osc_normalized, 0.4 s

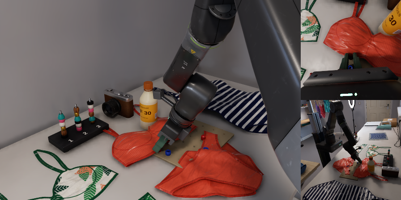R 608 -172 27, 43 25 -87, 49 -87 0, 14. Base. Camera 77 274 526, 70 -55 -45, -62 -78 -1

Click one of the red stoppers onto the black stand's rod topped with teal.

[0.216, 0.191, 0.302, 0.000, 0.000, 0.000, 1.00, 0.000, 0.000, 0.000]
